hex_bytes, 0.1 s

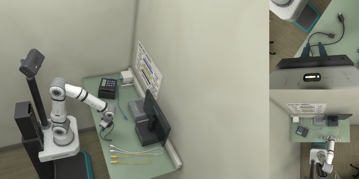R -94 1370 959, -19 98 5, 49 5 87, 30. Base. Camera 1458, 7 70 71, 100 -10 0

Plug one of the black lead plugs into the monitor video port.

8778C18058BB80177ABA8800800800
